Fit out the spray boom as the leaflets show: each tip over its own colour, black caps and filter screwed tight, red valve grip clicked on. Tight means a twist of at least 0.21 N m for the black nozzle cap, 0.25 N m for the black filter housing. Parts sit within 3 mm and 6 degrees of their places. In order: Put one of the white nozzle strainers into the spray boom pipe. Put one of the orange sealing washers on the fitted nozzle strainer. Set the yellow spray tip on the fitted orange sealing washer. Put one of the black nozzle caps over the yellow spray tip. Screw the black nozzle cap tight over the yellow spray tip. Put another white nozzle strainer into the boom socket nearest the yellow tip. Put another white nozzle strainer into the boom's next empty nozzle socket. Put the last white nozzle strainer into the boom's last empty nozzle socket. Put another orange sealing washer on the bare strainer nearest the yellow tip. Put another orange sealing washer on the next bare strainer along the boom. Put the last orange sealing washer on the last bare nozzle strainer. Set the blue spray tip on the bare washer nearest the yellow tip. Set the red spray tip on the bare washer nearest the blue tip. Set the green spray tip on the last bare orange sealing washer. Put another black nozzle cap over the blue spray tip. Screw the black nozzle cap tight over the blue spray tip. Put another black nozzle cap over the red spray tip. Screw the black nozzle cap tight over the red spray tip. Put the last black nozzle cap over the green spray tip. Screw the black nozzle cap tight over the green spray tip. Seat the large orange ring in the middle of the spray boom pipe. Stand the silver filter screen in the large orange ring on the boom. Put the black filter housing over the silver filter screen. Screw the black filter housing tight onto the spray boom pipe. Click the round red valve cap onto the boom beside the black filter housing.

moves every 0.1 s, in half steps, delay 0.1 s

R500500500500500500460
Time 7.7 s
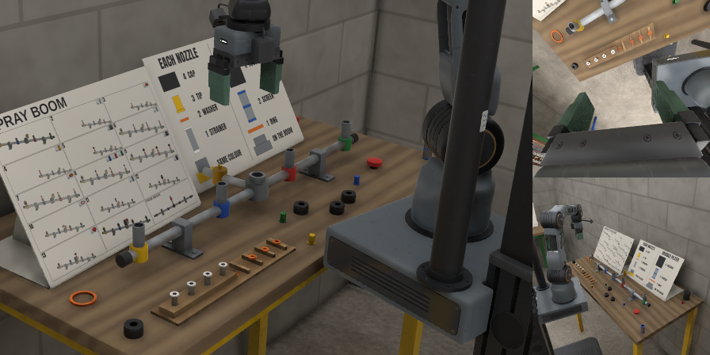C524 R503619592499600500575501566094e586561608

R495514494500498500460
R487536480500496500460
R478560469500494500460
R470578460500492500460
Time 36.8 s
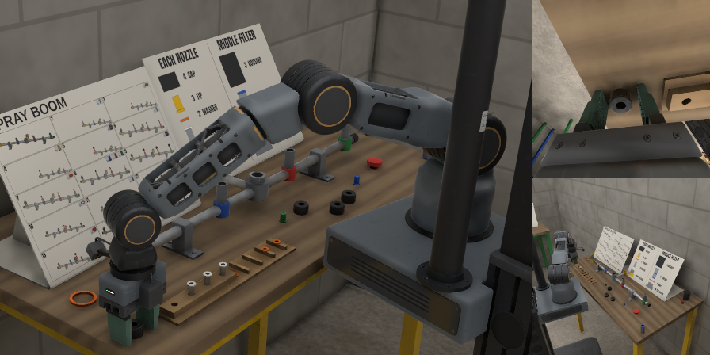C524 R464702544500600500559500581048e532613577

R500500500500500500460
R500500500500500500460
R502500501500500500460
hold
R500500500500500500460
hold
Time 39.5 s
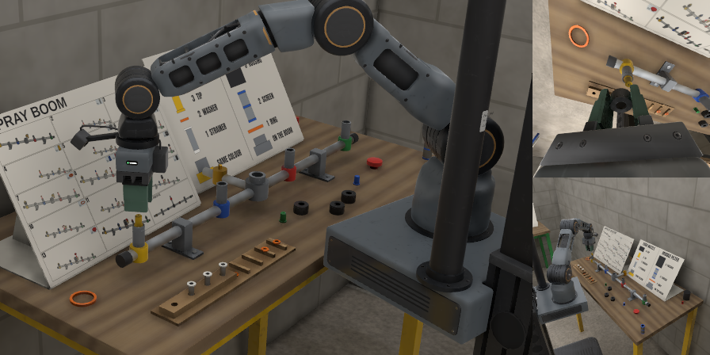C524 R461668587500600500505500600029e539588600

R501506506
hold
hold
hold
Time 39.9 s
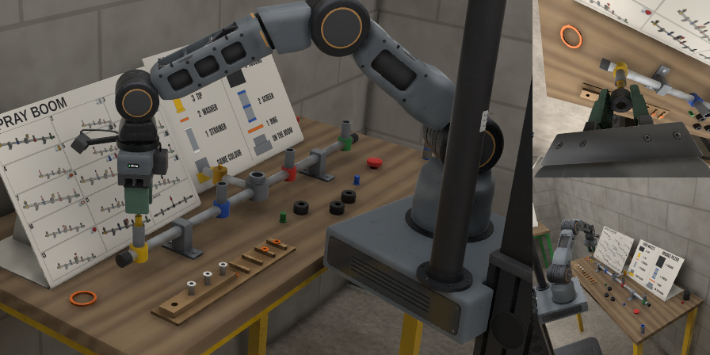C524 R461670590500600500503500600029e538589601

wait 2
R500510497
R500520497
R500524500
R500524500
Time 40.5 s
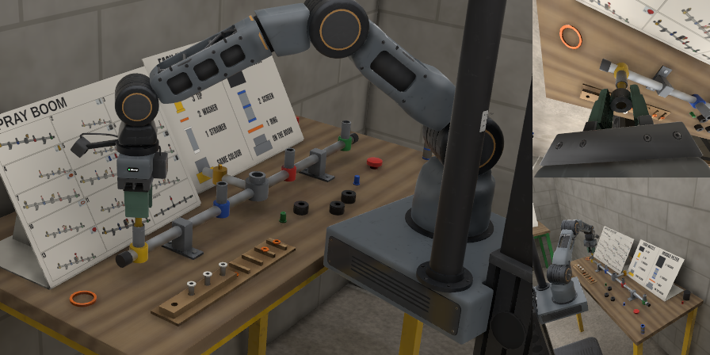C524 R461672589501600500503500600029e537590601

R500526500
R500526500
hold
hold
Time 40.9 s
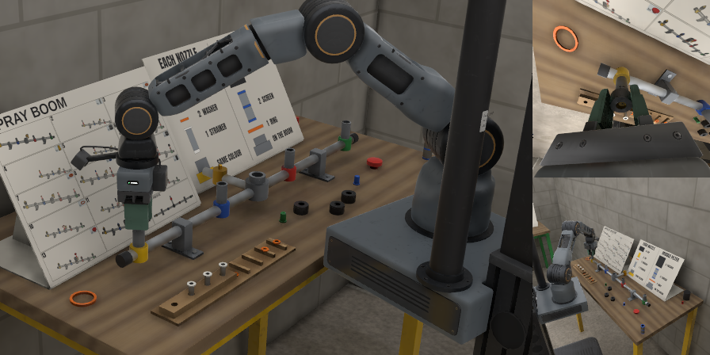C524 R460677589500600500503500600029e536592601

R501506498
R501506498500498500500
hold
hold
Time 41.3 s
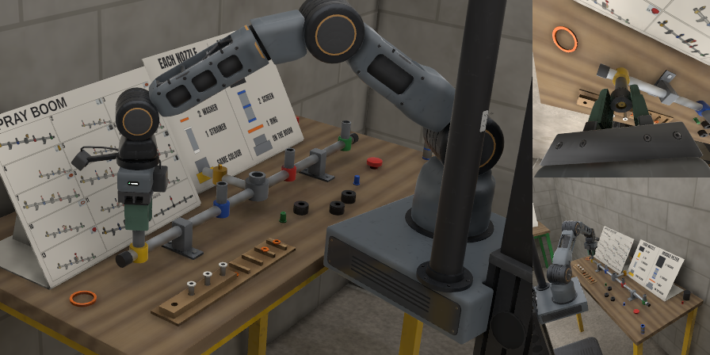C524 R461678589500600500502500600029e536592601

R500506500498454499500
R500500500498408499500
R500498500499390502500
R500498500499398502500
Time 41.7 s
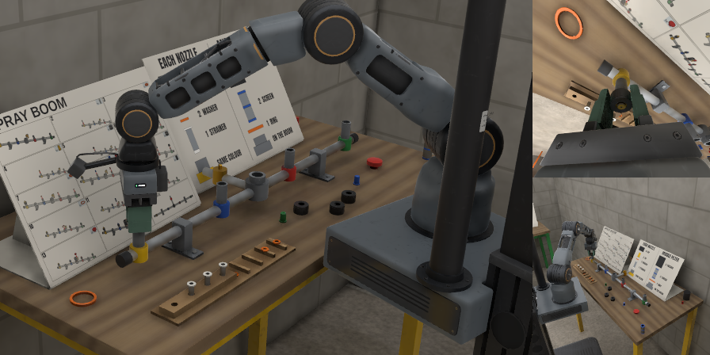C524 R461678589501600500469500595029e536592601

R500500500500434500500
hold
R501500498500496500500
hold
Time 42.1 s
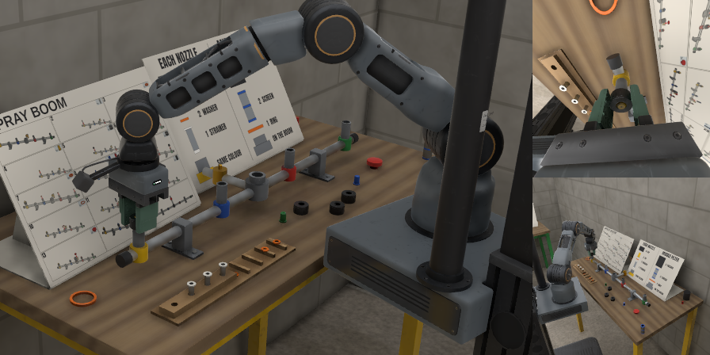C524 R460678589500600500428500569029e536592601

hold
R501504498
R501508498
R501510498
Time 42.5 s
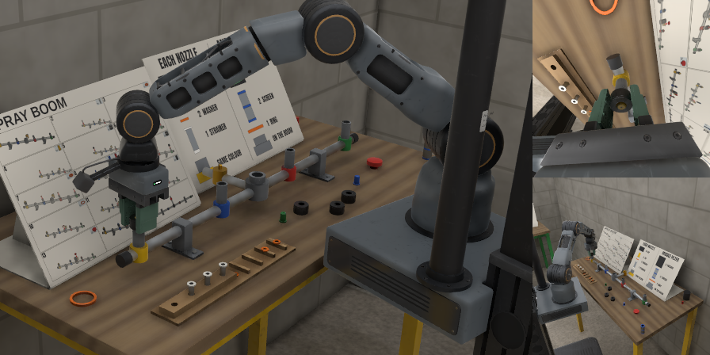C524 R460679589500600500427500569029e536592601

R501510498500508500500
R501506498500550500500
R501504498498594499500
R501504498500614500500
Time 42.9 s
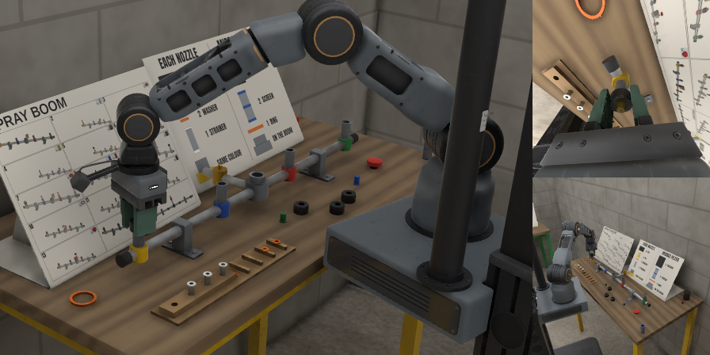C524 R460680590499600500447499585029e535593601

R501504498500618500500
R501504498500618500500
R501504498500620500500
R501504498500620500500
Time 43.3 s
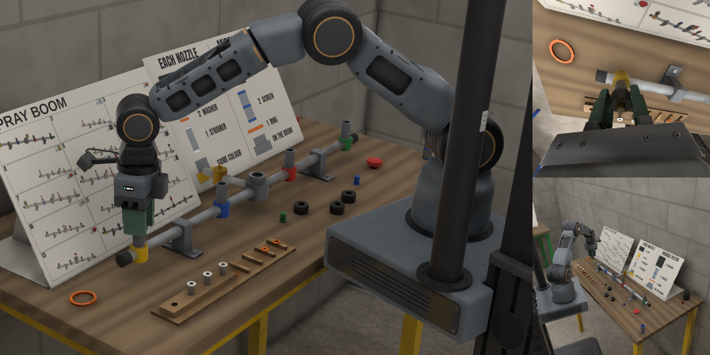C524 R460680589500600500530500595029e535593601

R501504498500620500500
R501504498500618500500
R501504498500618500500
R501504498500620500500
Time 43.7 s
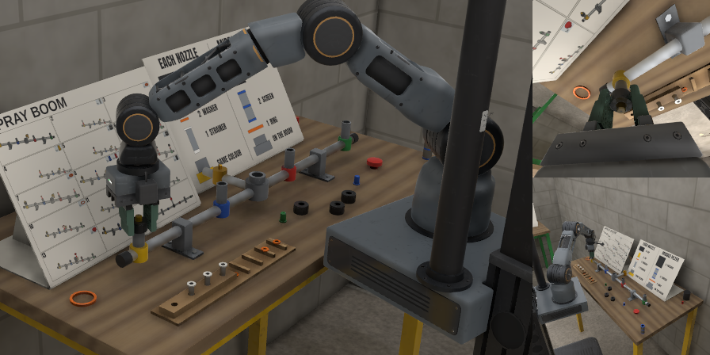C524 R460680589500600500593500537029e535593601

R501504498503622500500
R501504498503620500500
R500504497502618501500
R500504497502620501500
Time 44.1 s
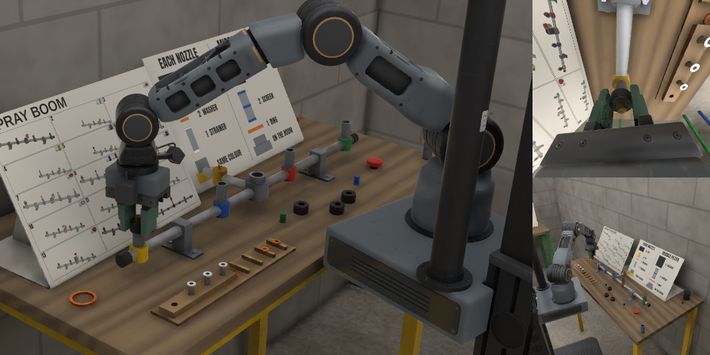C524 R460680589500600500587500451029e535593601

R501504498502612501500
R501504498502572501500
hold
hold
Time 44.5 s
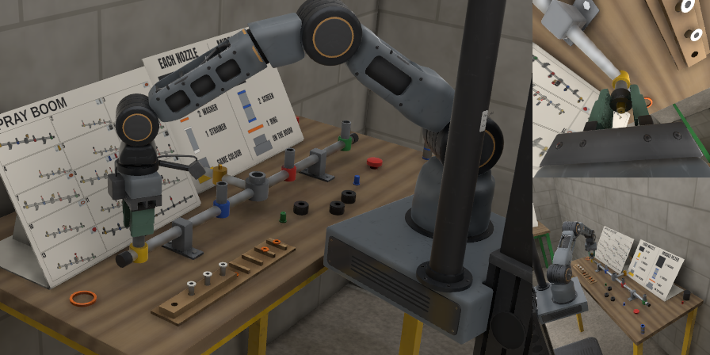C524 R460680589500600499541499409029e535593601

hold
R501504498501502498510
R501504498500502500508
R501504498502500501500
hold
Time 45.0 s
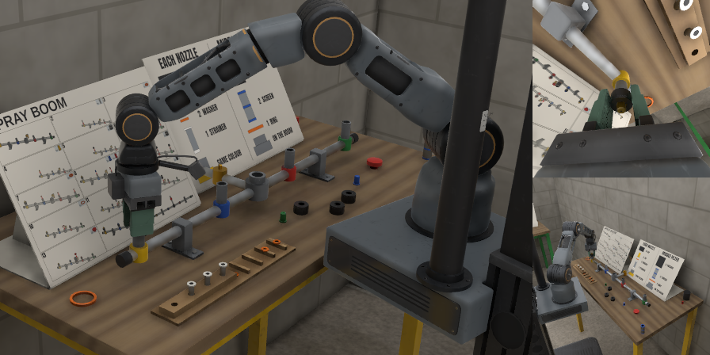C524 R460680589500600499540499408035e535593601

hold
R500498500
R500498500500474500500
R500500500498428499500
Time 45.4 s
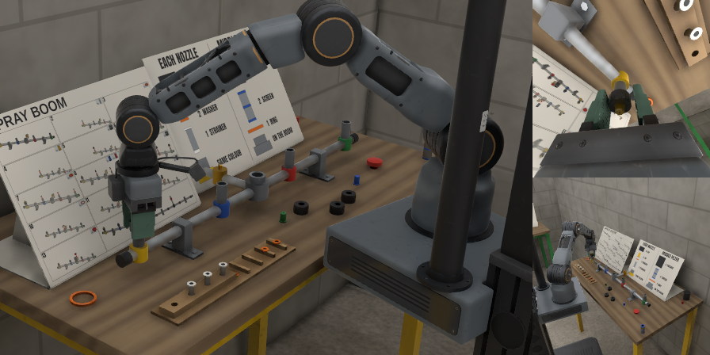C524 R460681589500600500543500410037e535593600

R500500500498394499500
R500500500500384500500
R500500500500380500500
R502500501498382499500
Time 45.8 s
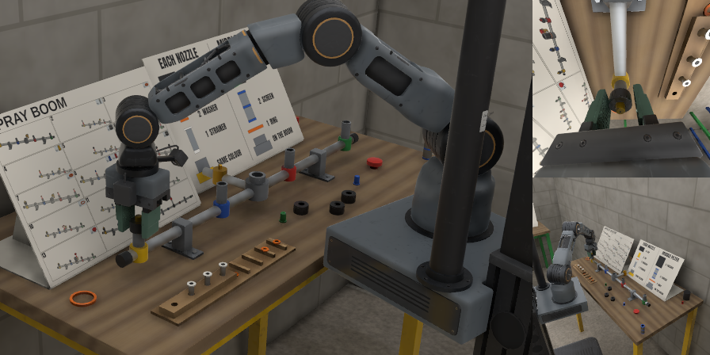C524 R460681589500600500594500465037e535593600

R502500501498380499500
R500498500500382500500
R500498500500382500500
R500500500498384499500
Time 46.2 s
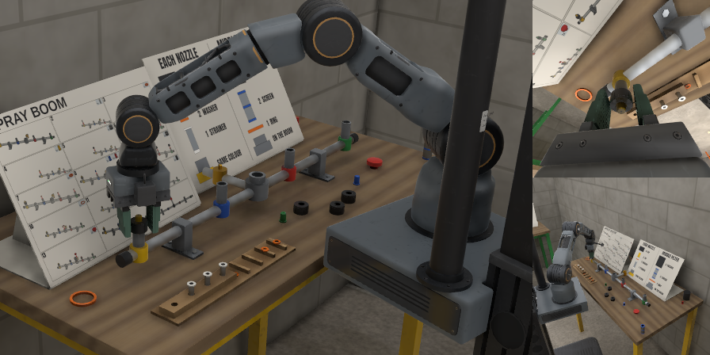C524 R460680589500600500586500550037e535593600

R502500501498380499500
R502500501498380499500
R500500500500382500500
R500500500500384500500
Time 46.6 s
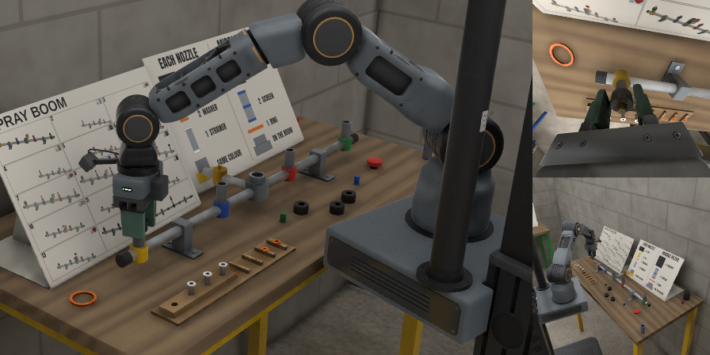C524 R461680589500600500515500599037e535593600

R500500500498382499500
R500498500498380499500
R500500500500382500500
R500500500500382500500
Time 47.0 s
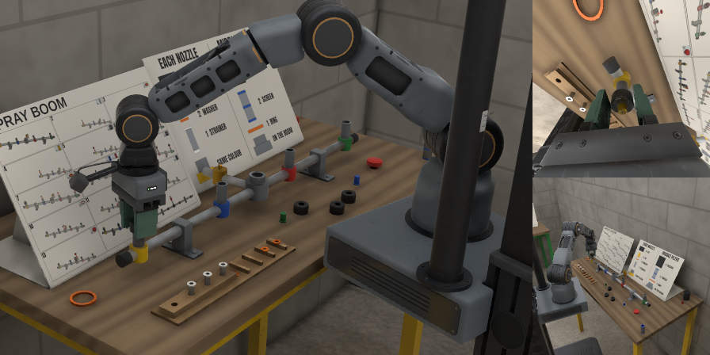C524 R460680589500600500433500574037e535593600

R502500501500384500500
R500500503498382499500
R500498500498382499500
R498500499500382500500
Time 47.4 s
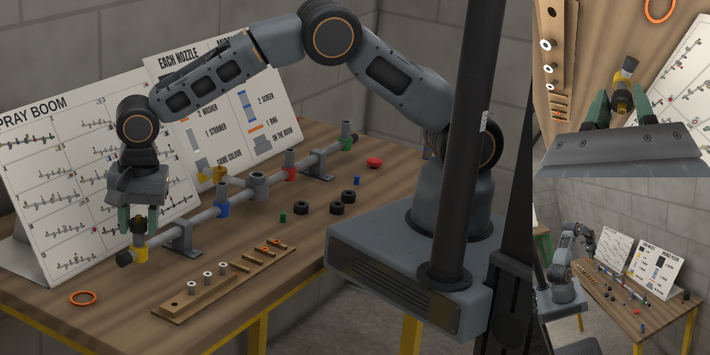C524 R461680589500600500400500495037e535593601

R500500500500382500500
R500500500498384499500
R500498500498382499500
R500500500498382499500
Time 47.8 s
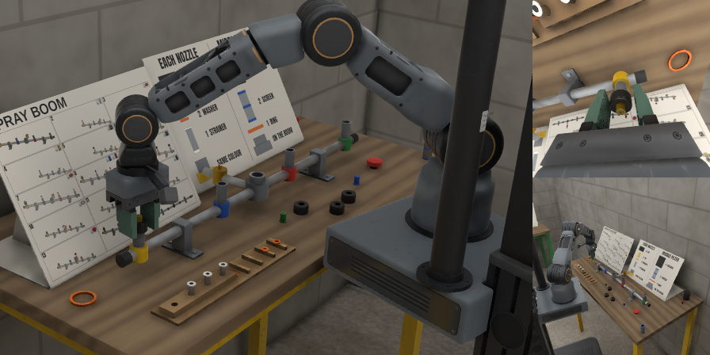C524 R460680589500600500440500420037e535593600

R500500500500408500500
R500500500499454502500
hold
hold
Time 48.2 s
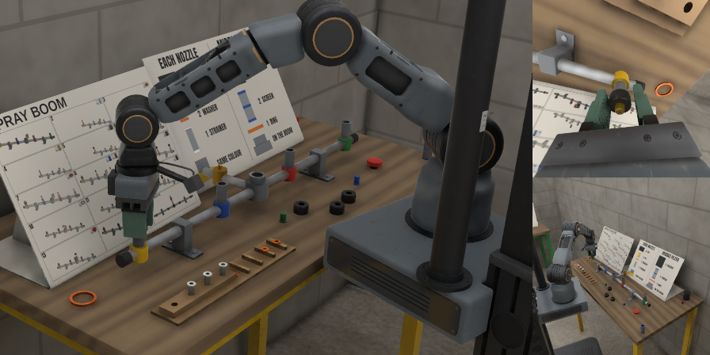C524 R460680589500600500490500401037e535593600

hold
R500500500500500500463
hold
hold
hold
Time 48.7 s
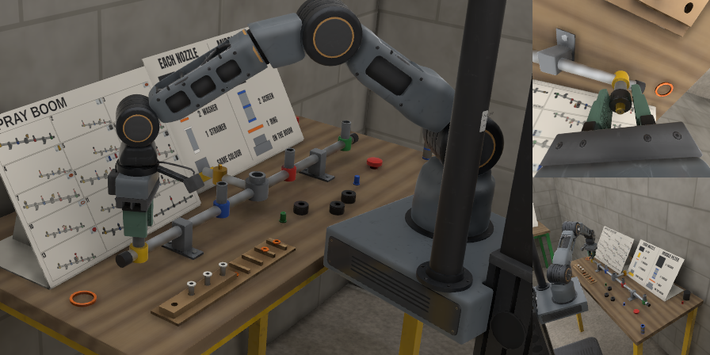C524 R460680589500600500489500401030e535593600

hold
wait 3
R500500497500550500500
R500500497500600500500
R501500498500618500500
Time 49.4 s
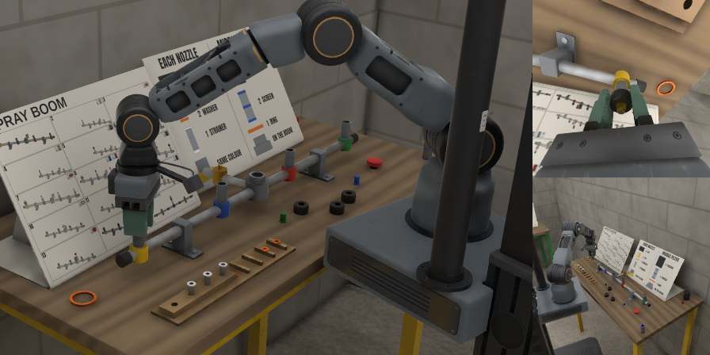C524 R460680589500600500476500403029e535593601

R500500500500618500500
R501500498503620500500
R501500498503620500500
R501500498500620500500
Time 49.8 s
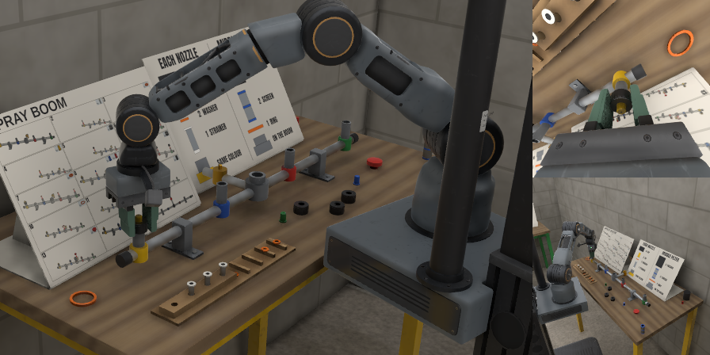C524 R460680589500600500410500457029e535593601

R501500498500618500500
R501500498501620498500
R501500498501618498500
R501500498503620500500
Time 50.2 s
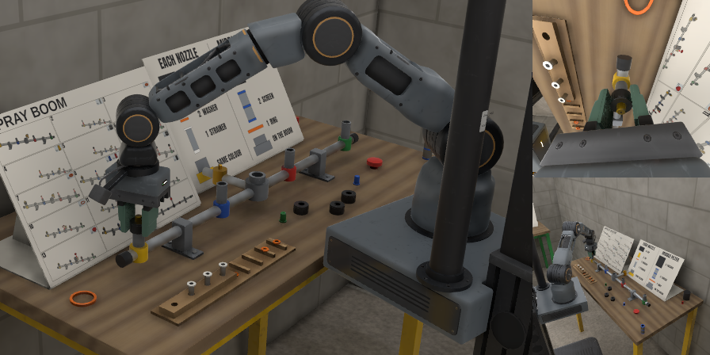C524 R460681589500600500409500542029e535593601

R501500498503618500500
R501500498502620501500
R501500498502620501500
R502500497503618500500
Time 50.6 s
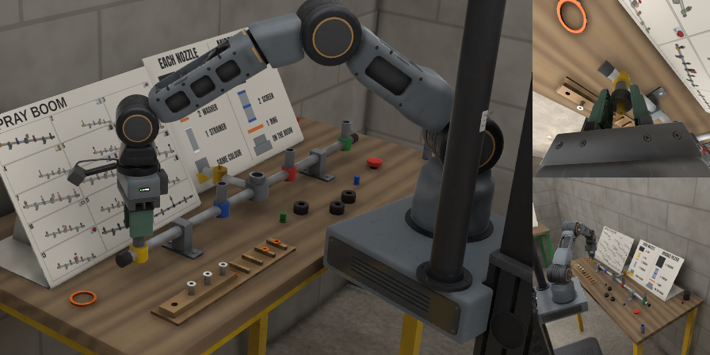C524 R460681589500600500476500597029e535593601

R502500497503616500500
R502500497503618500500
R502500497503618500500
R502498497503620500500
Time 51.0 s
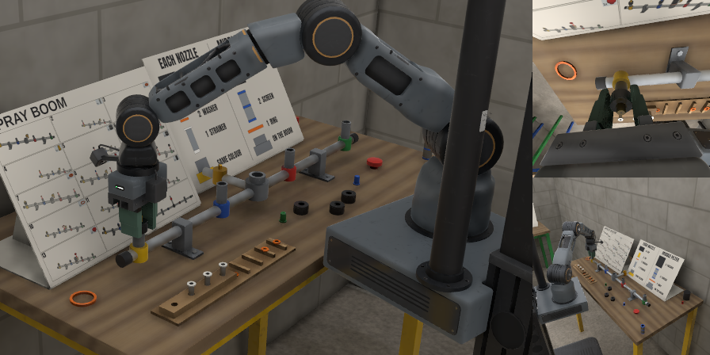C524 R460681589500600499559501580029e535593601

R502498497503618500500
R502498497501620498500
R502498497501618498500
R500498497501618498500
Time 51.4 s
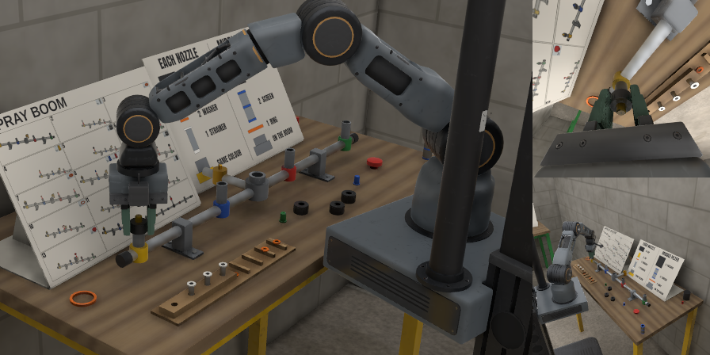C524 R460681590499600500600501504029e535593601

R500498497501620498500
R500498497501620498500
R500498497500610500500
R500498497500568500500
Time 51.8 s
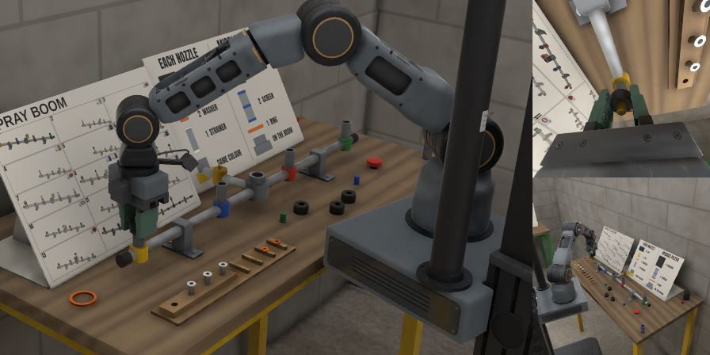C524 R460681590500600500566500425029e535593601

R500498497500526500500
hold
hold
R500498497500500500510
